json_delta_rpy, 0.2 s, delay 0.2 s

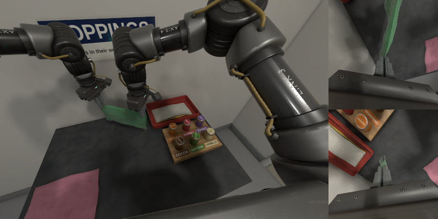R 479 35 194, 0 0 -100, -91 41 0, 3. L 569 238 193, 0 0 -100, -91 41 0, 3. Base. Head -9 46. Camera 130 -12 568, 69 -11 -72, -15 -99 0

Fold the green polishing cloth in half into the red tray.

{"right": {"position": {"x": 12.4, "y": -22.9, "z": 1.3}, "rotation": {"roll": -0.3, "pitch": -1.0, "yaw": 2.3}, "grip": 0.00}, "left": {"position": {"x": 4.7, "y": -19.1, "z": 1.2}, "rotation": {"roll": -0.8, "pitch": -1.0, "yaw": 2.3}, "grip": 0.00}}
